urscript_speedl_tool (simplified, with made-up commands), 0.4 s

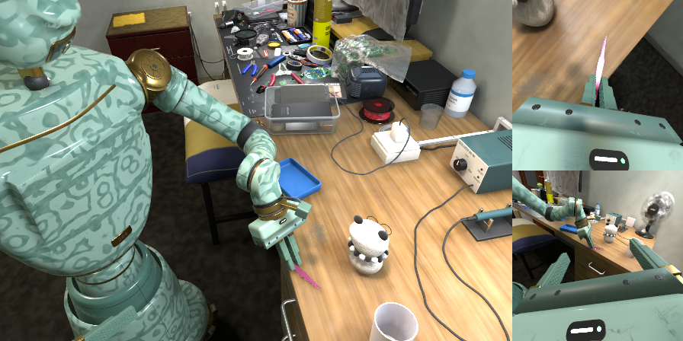R -175 489 239, 70 10 71, 69 -38 -62, 110. L 44 672 476, 31 88 -37, -78 1 -63, 9. Camera 687, -3 65 76, 100 5 0

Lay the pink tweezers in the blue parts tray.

right: speedl(in_tool([0.000, 0.000, 0.000, 0.00, 0.00, 0.00]), a=5)
right: rq_move(0)
left: speedl(in_tool([0.006, -0.013, -0.040, 0.00, 0.00, 0.00]), a=5)
left: rq_move(255)
